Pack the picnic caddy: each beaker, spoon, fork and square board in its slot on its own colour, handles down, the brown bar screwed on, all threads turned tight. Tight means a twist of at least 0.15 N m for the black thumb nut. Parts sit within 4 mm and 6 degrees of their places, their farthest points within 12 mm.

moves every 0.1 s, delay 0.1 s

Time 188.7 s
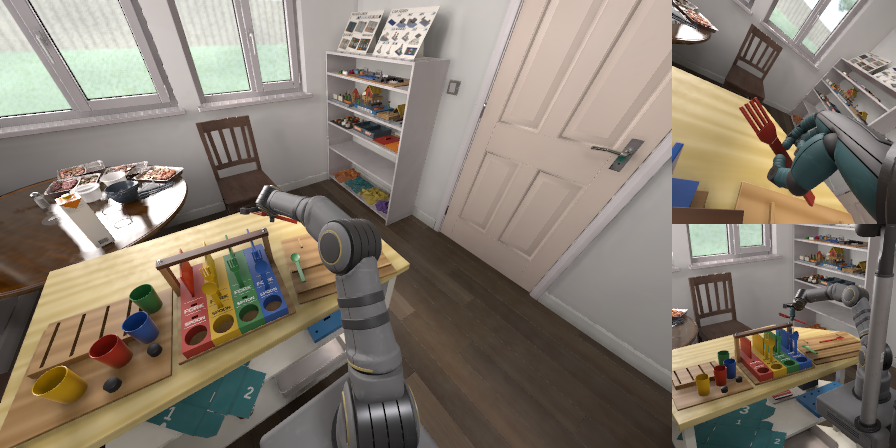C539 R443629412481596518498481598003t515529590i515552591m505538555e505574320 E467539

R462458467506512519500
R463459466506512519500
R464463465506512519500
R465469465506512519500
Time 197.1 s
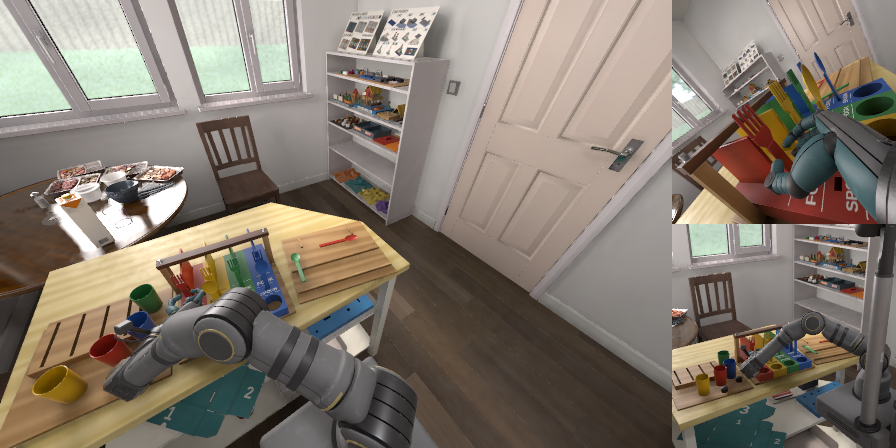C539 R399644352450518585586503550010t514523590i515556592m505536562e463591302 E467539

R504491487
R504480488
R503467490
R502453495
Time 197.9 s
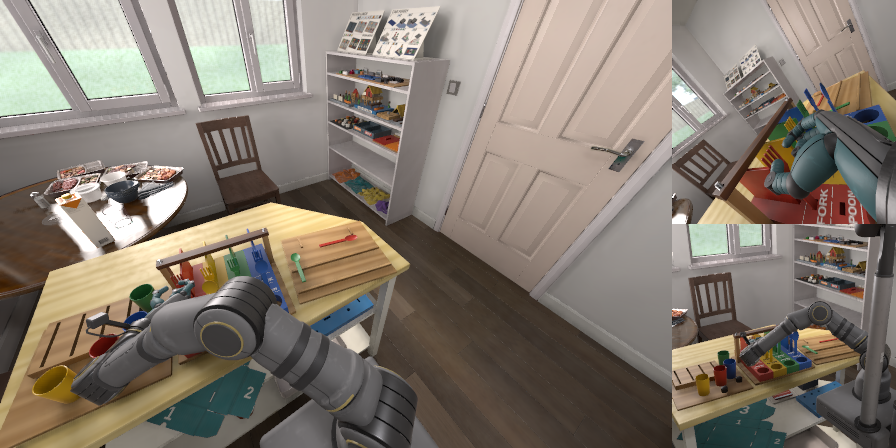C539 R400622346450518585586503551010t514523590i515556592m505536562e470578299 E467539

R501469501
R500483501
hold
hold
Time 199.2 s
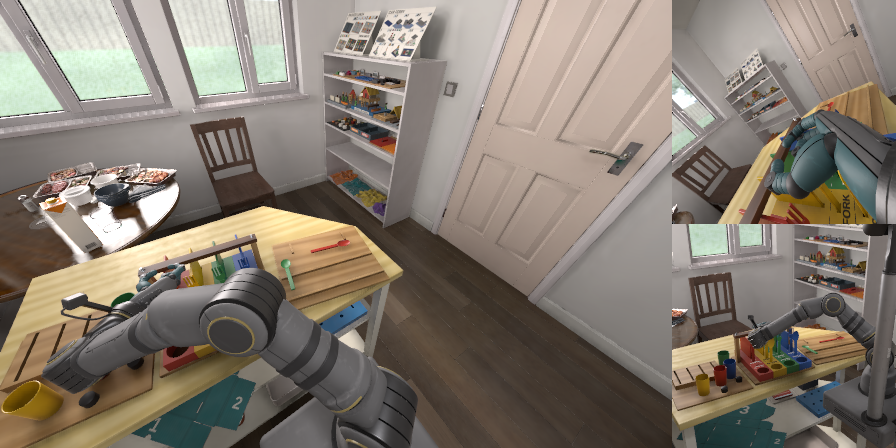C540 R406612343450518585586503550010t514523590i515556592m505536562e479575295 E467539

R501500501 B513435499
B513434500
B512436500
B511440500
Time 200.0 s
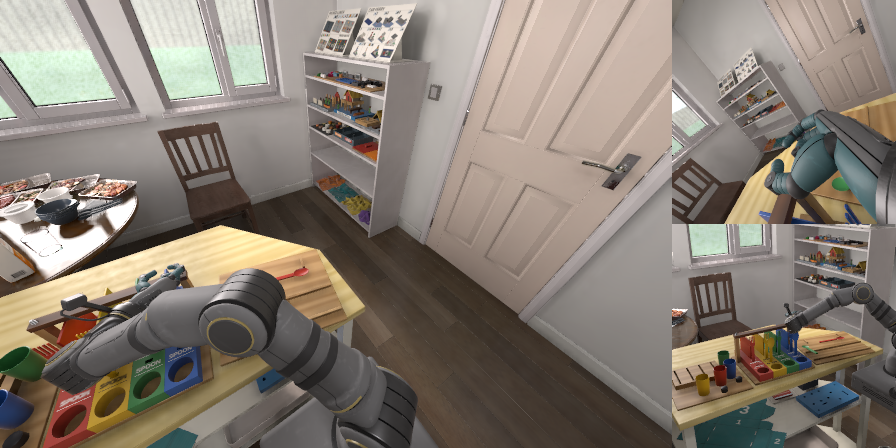C540 R395610346451518585587503550010t514523590i515556592m505536562e468573298 E467539

B501492500
hold
hold
hold
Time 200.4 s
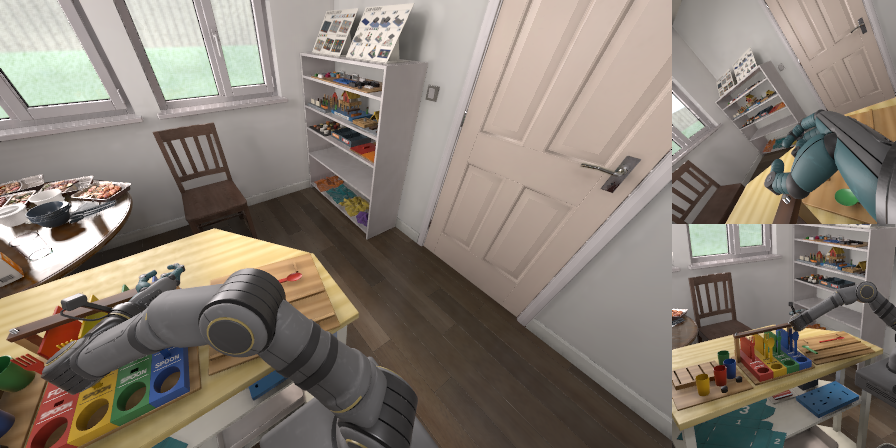C539 R399609340450518585586503550010t514523590i515556592m505536562e471572292 E467539

hold
hold
R502500502499499500500
R507503504497497501500
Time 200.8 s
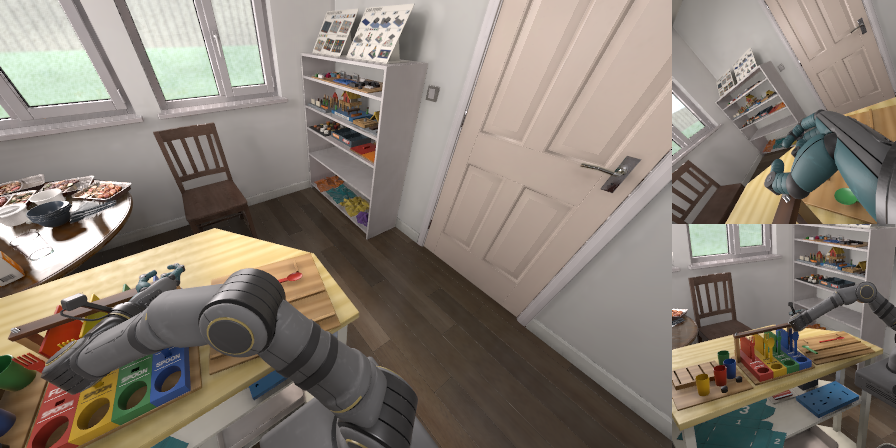C539 R399609341450518585586503550010t514523590i515556592m505536562e472572292 E467539

R513506508495493501500
R521511513492488501500
R528516517490484500500
R532519519489482500500
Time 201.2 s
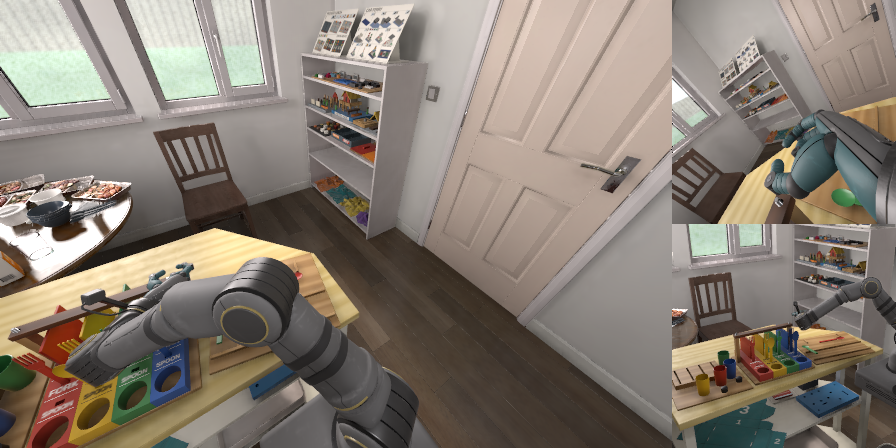C539 R405613344440523577580507560010t514523590i515556592m505536562e480565294 E467539

R534521520490480498500
R535521520492479496500
R535521521493479494500
R533520520495479492500
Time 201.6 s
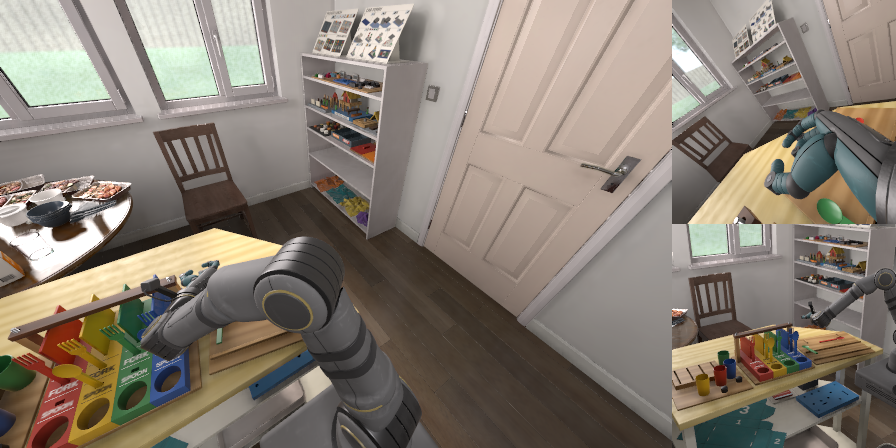C539 R415620350425532558564512576010t514523590i515556592m505536562e494556292 E467539

R532520520496479491500
R530519519498480489500
R529518518499480487500
R527516516501481486500
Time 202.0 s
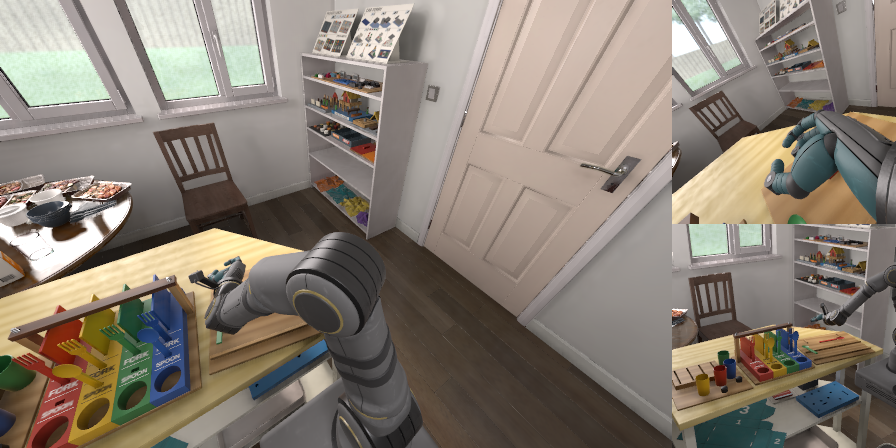C539 R424626355418541540547508588010t514523590i515556592m505536562e501553290 E467539

R525516516501481485500
R524515515502482484500
R522514515502483483500
R522513514503484483500
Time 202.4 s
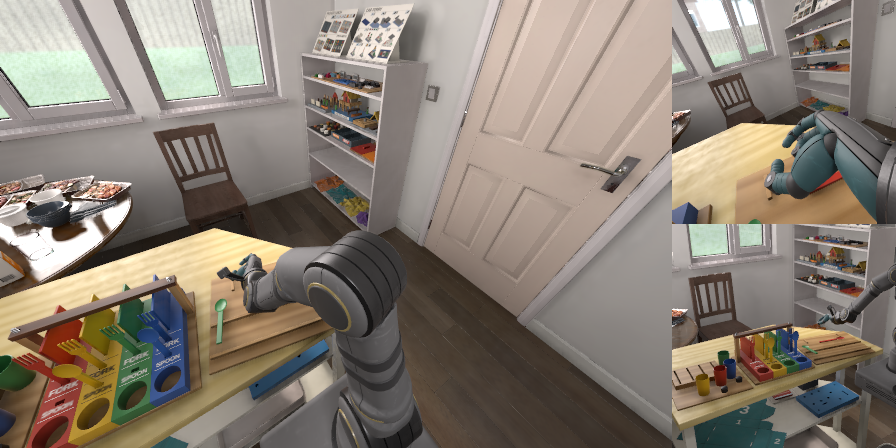C539 R432632360420555523528500596010t514523590i515556592m505536562e506552289 E467539

R520512514503484482500
R519512513503484482500
R518512513502485481500
R518512513502485481500
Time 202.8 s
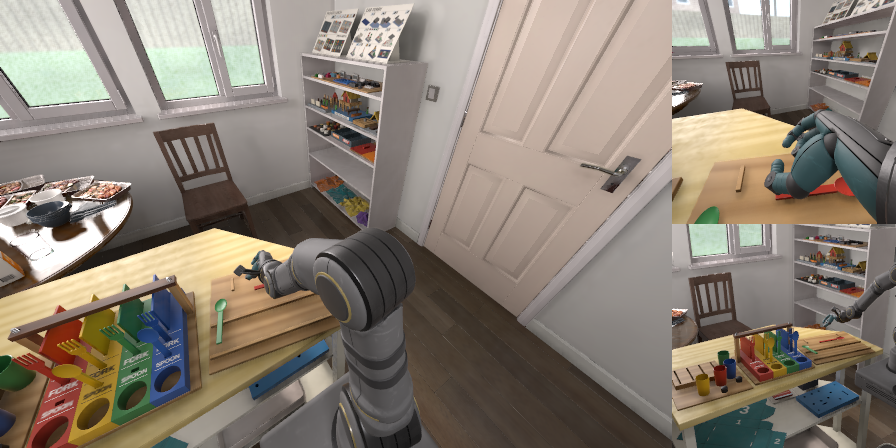C539 R440637364431572510507492599010t514523590i515556592m505536562e509552291 E467539

R518511513502486481500
R517511512501486480500
R517511511501487480500
R517511512500487479500
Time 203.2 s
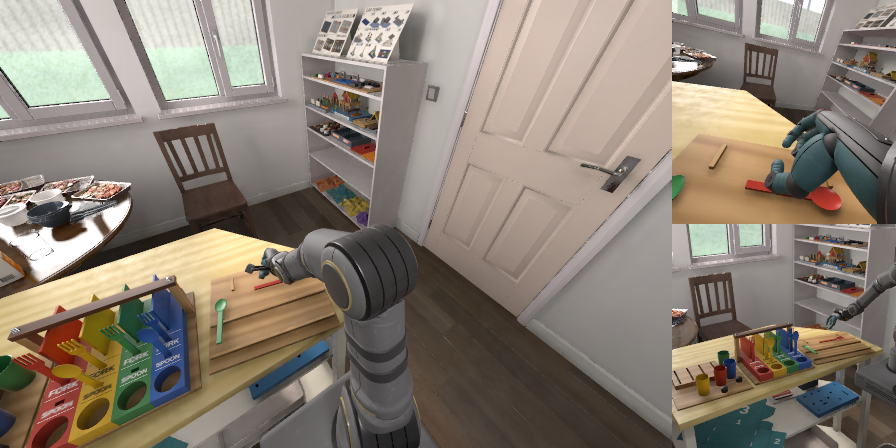C539 R446642368449586501488491599010t514523590i515556592m505536562e510553294 E467539

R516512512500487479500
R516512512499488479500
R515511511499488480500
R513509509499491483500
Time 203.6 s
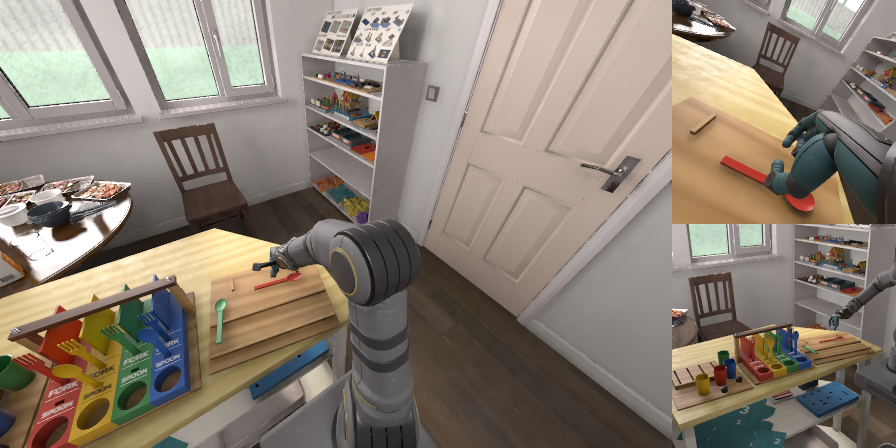C539 R452646371468595496474496597010t514523590i515556592m505536562e512554298 E467539

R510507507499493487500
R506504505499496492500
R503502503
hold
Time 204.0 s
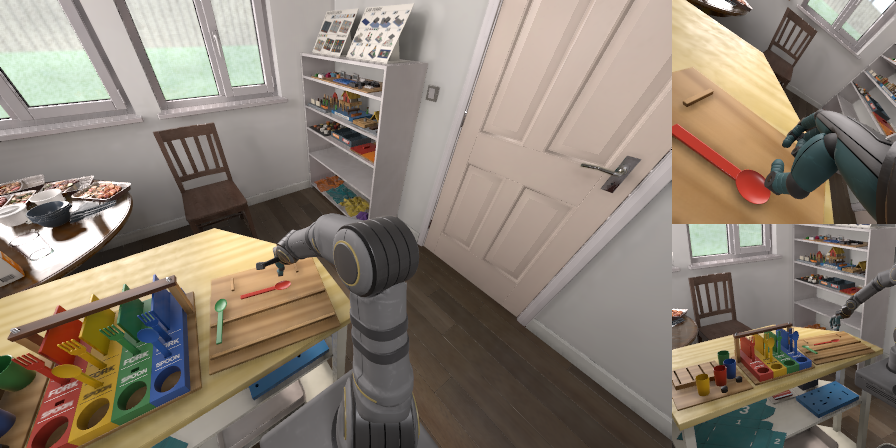C539 R455648373483598493466501594010t514523590i515556592m505536562e513556302 E467539

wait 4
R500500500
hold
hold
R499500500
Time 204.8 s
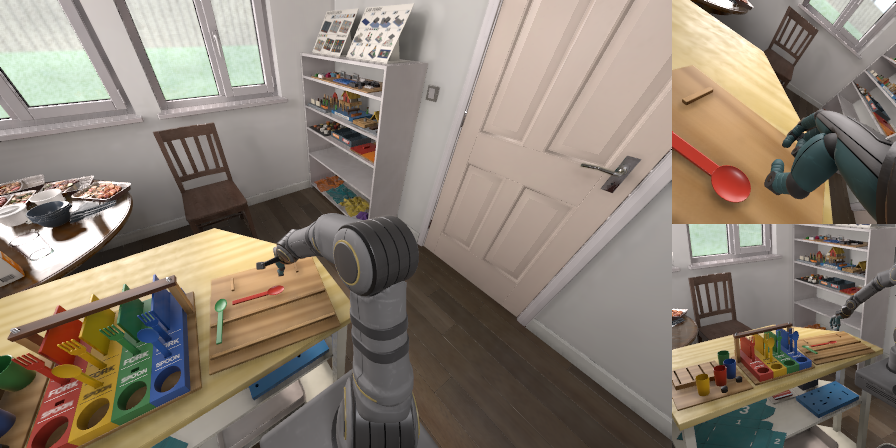C539 R455648373483598493466501594010t514523590i515556592m505536562e513556302 E467539

R499500499
R496500496
R492500492
R484500485501499500500
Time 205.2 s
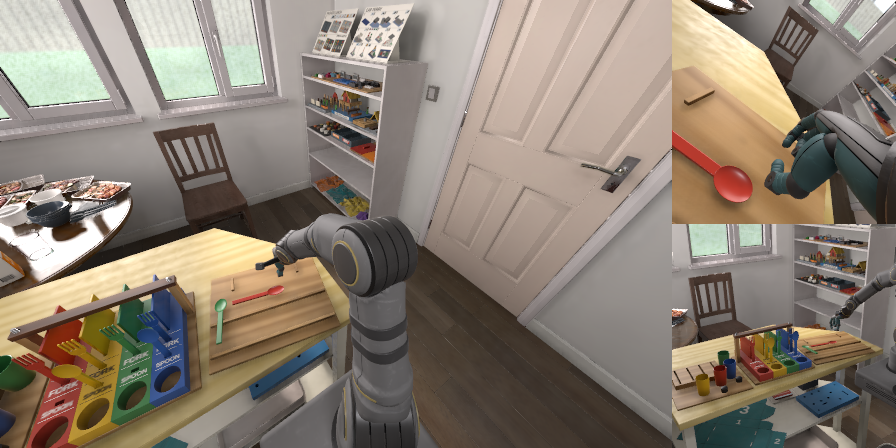C539 R454648372483598493466501594010t514523590i515556592m505536562e512556302 E467539

R477501479
R473501474
R473501473
R479500477501500500500
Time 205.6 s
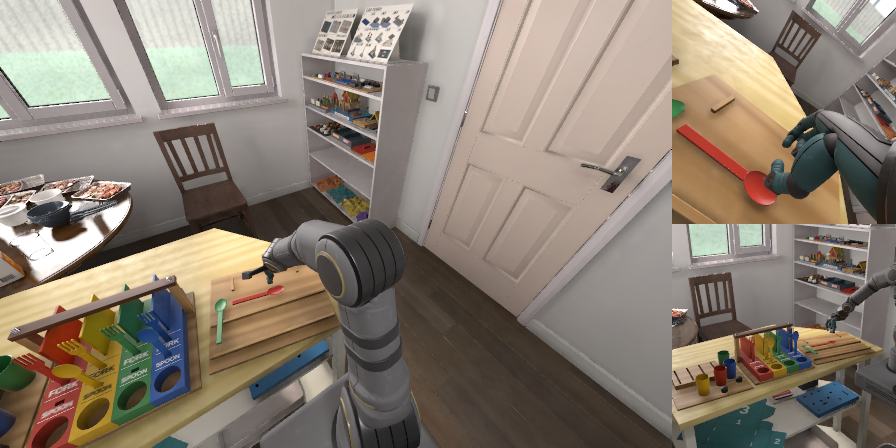C539 R447649365484598493466501594010t514523590i515556592m505536562e508555298 E467539

R485500483
R492500490
R496500496
R499500499
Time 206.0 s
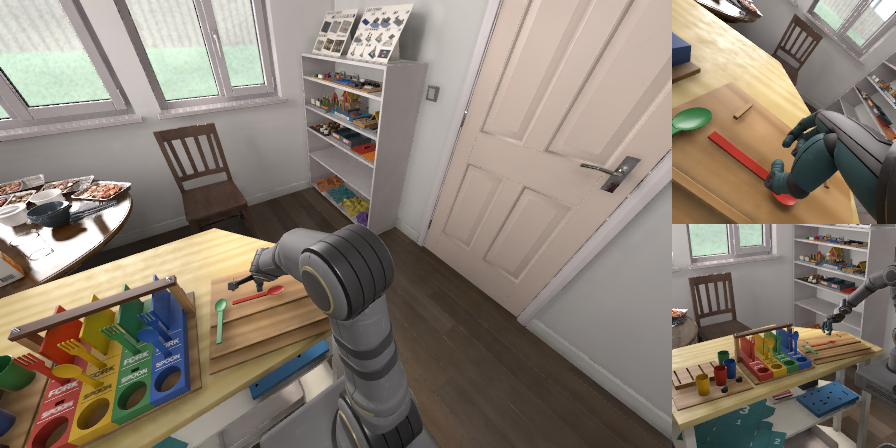C539 R442649360484598494466500594010t514523590i515556592m505536562e504554294 E467539

hold
hold
R500506501500500499500
R500514501500501498500
R499525500500502496500
